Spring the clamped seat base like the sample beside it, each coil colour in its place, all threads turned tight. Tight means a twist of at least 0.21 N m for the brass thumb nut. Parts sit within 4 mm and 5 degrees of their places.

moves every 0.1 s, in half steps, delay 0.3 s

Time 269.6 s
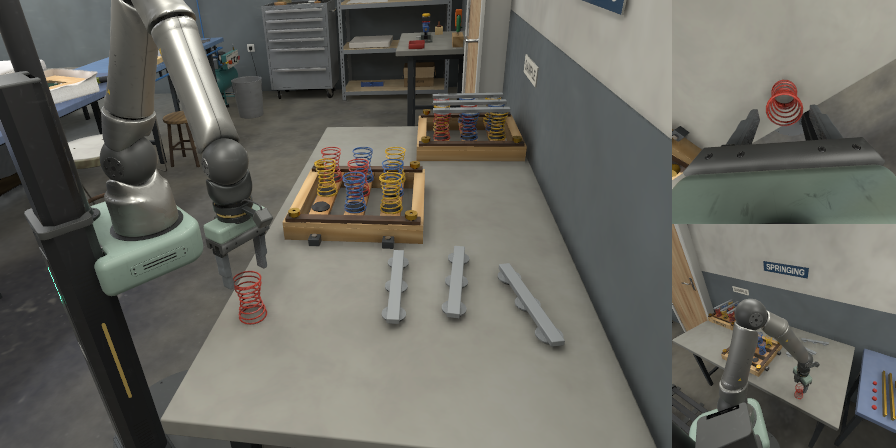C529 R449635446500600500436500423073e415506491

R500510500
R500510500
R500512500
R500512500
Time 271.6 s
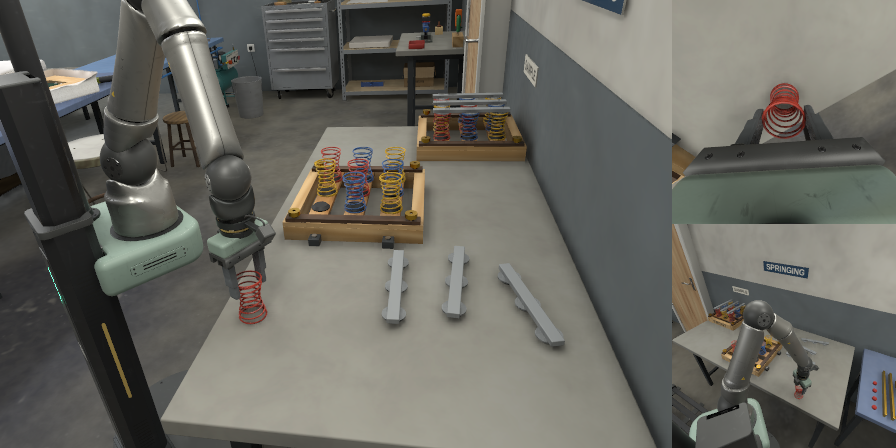C529 R449642446500600500437500423056e420509488

R504486513
R508470527
R517448549
R527430568
R531422583
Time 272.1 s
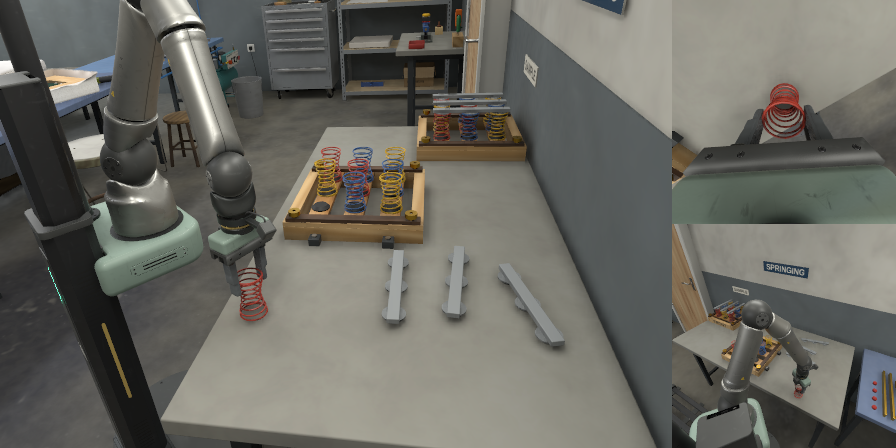C529 R450639449500600500437500423056e417507491

R532424591
R534440600
R538460604
R539480607
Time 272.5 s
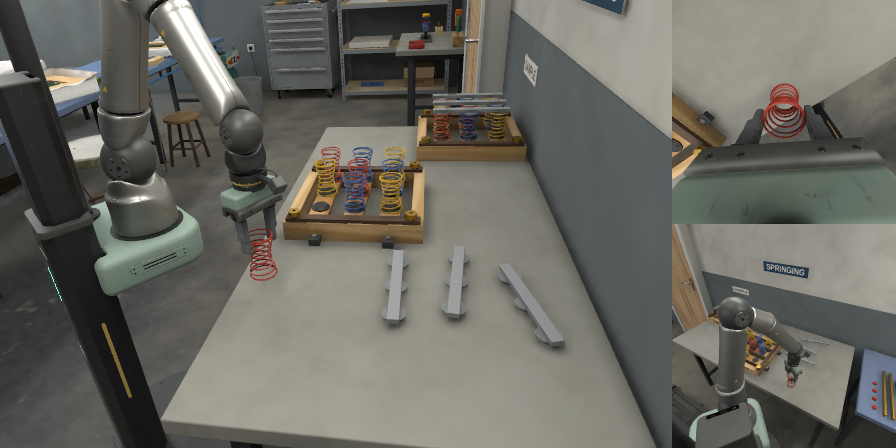C529 R456623466500600500437500423056e401501501

R537494608
R537500608
R539500607
R539500607
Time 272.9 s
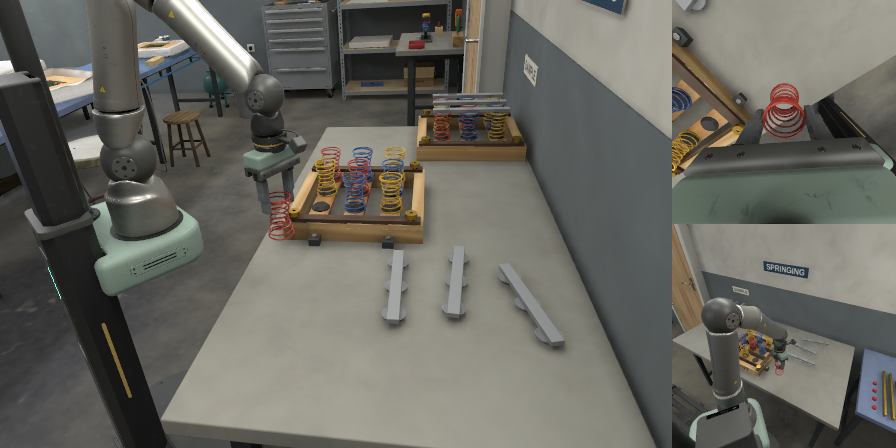C529 R464617490500600500437500423056e397500505

R539502609
R537504606
R536510602
R532524587
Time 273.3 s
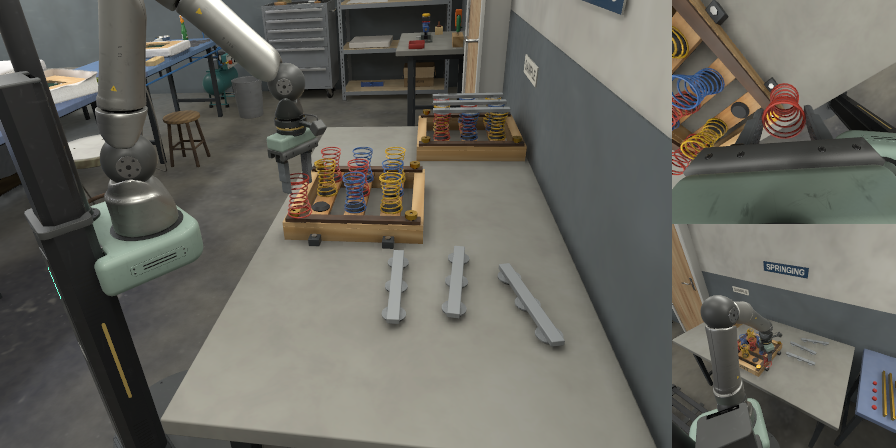C529 R473618514500600500437500423056e403501511

R524534570
R516530547
R510520530
R504508513
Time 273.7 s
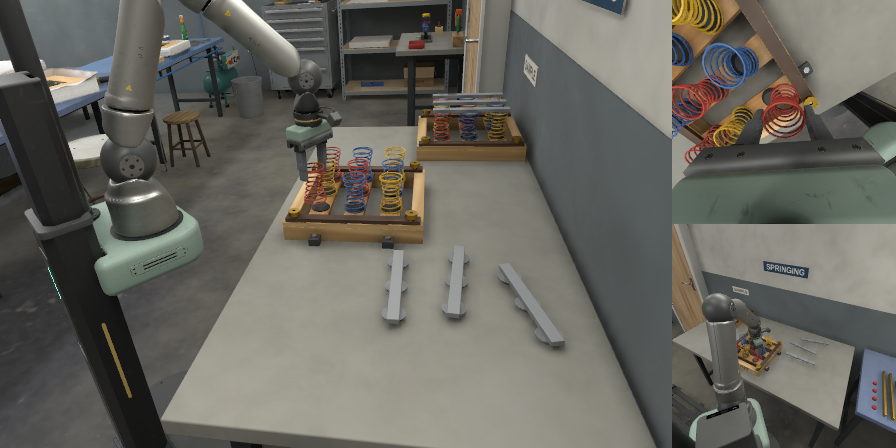C529 R480622533500600500437500423056e412505519

hold
hold
hold
R502506498
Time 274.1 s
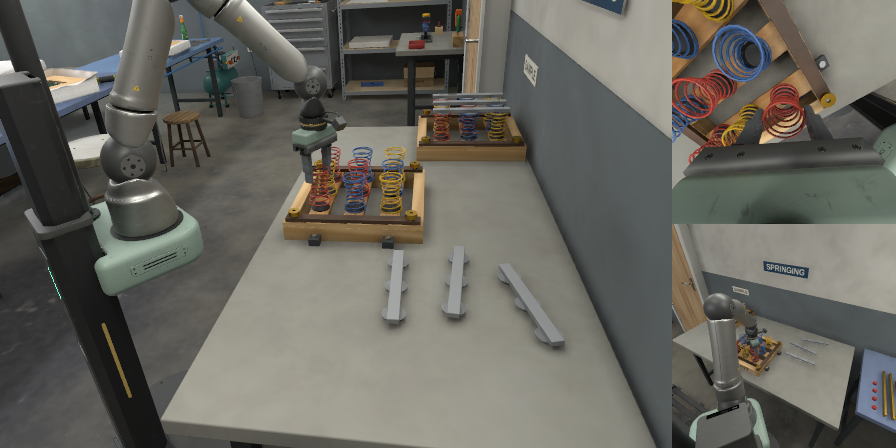C529 R481625537500600500437500423056e415506521

R502512498
R502518500
R500520500
R498516498
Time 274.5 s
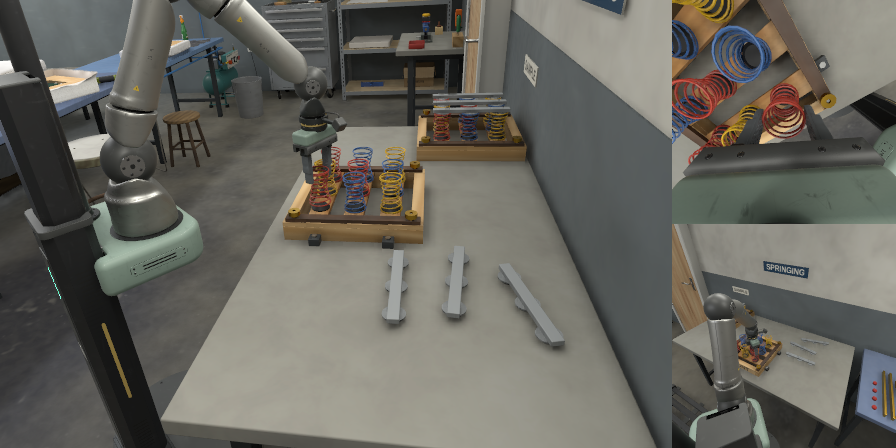C529 R481626537500600500437500423056e416507522

R500508500
hold
R500502500
hold
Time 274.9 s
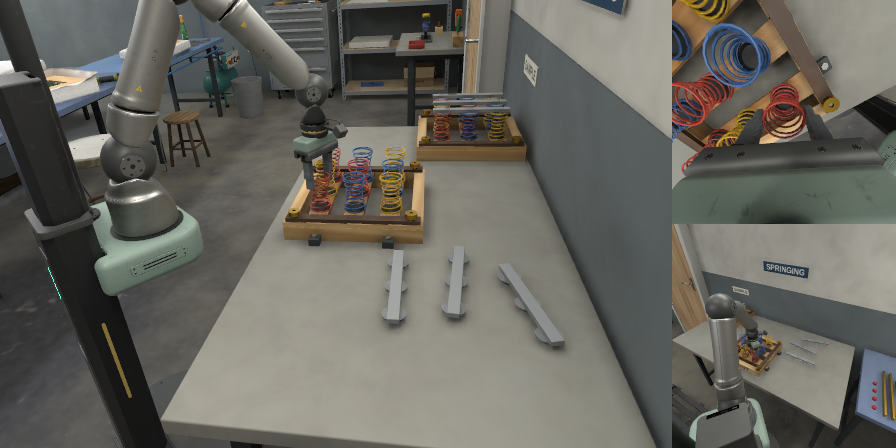C529 R481630537500600500437500423056e418508523

hold
R500502500500500500514
hold
hold
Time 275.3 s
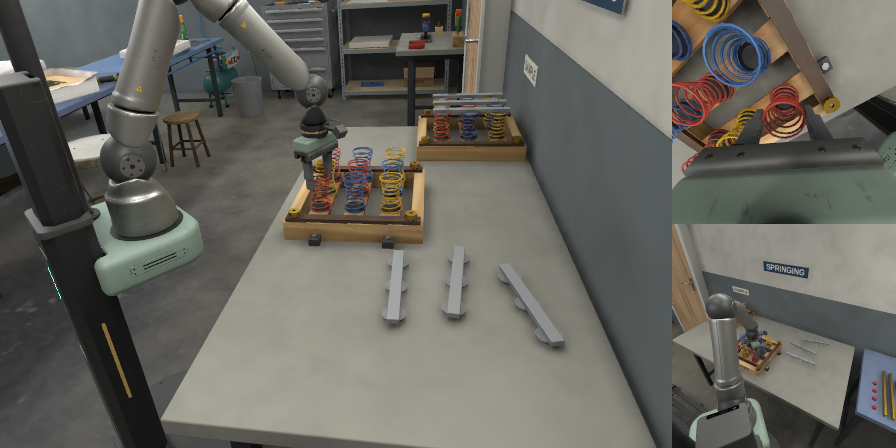C529 R481630537500600501437501422056e418508523

hold
hold
hold
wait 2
R500492500
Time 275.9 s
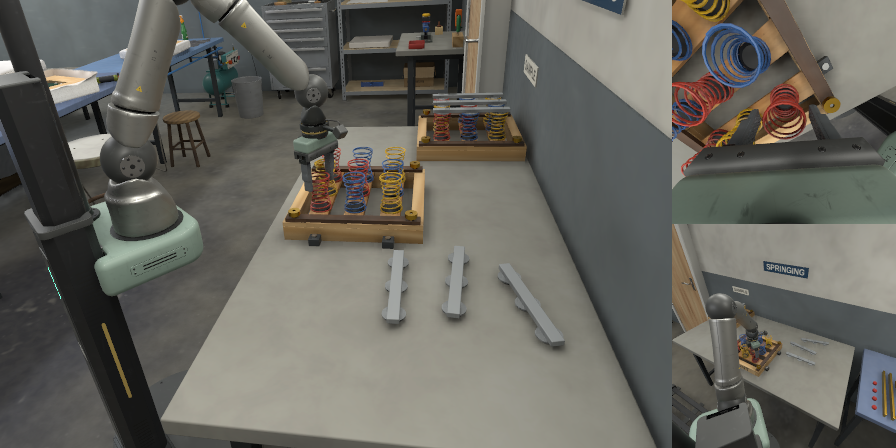C529 R481630537500600501437501423070e418508523

R502480498
R512464488500504500500
R529446470500510500500
R549448450500518500500
R566466435500526500500
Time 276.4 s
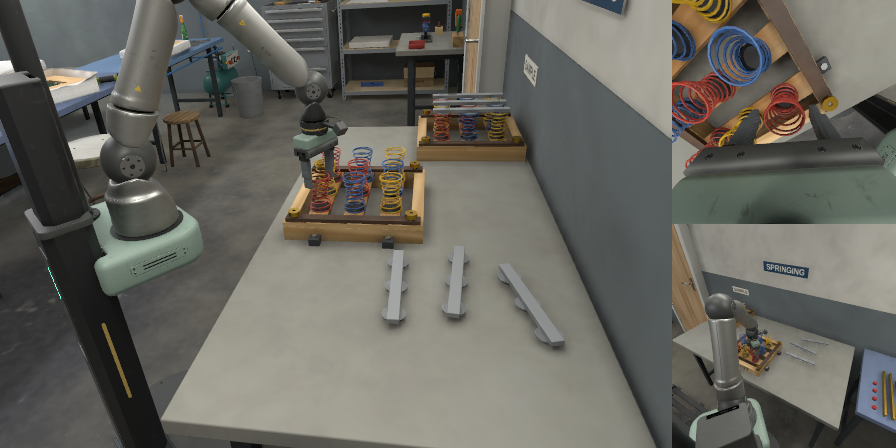C529 R482626536500600501436501423070e416507521

R577486424500532502469
R580496418500536500500
R580500416500538500500e561530482
R583500415500538500500
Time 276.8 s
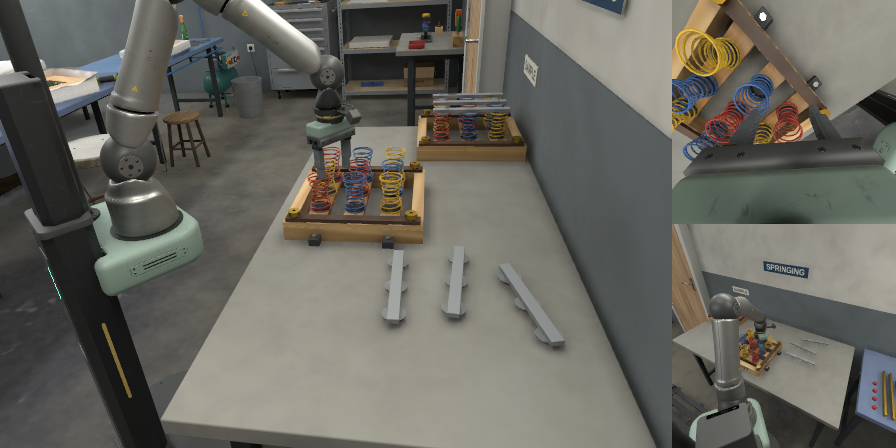C529 R496617522500600501423500436050e421508519

R583506415500540500500
R582516419498540500500
R580536420498538498500
R576558422500536498500
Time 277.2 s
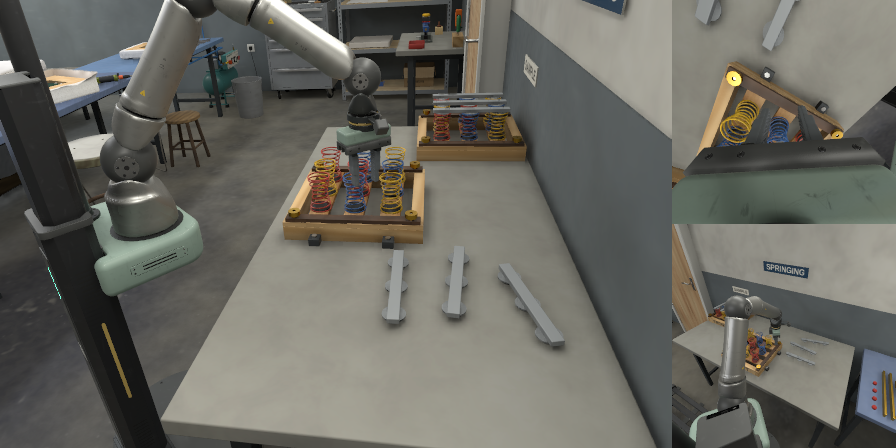C529 R514618504499600501408500462039e435516515

R573572426500534500500
R571578429498534500500
R571580429498534498500
R573576427500534498500
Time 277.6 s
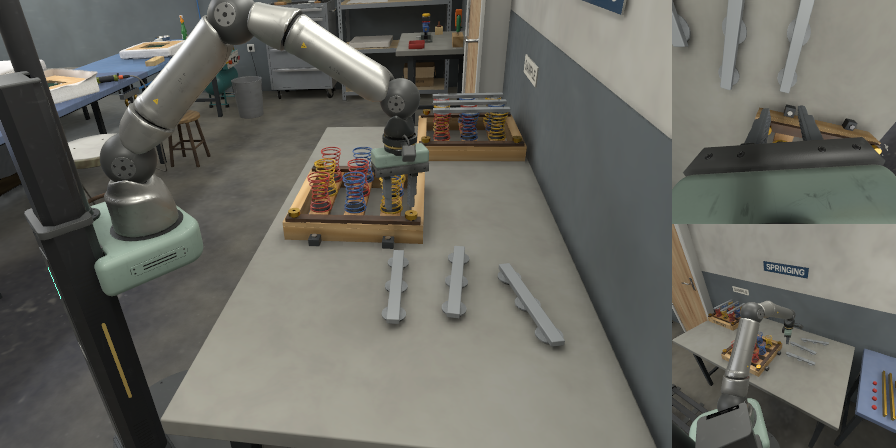C529 R531629486499600501401499489039e453532510

R568568431500530498500
R561558440500526498500
R547542456498520498500
R530528472498514500500
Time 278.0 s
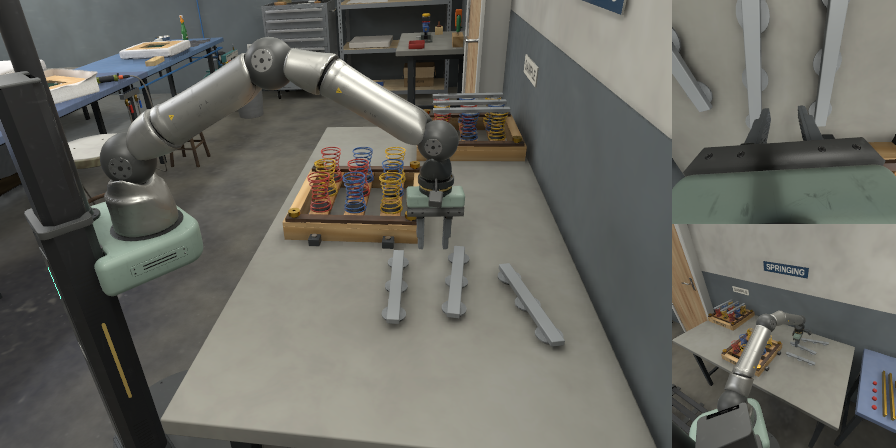C529 R546645471499600500401499514039e467554501

R516514486500508500500
R507506493
R502500498500500498500
hold
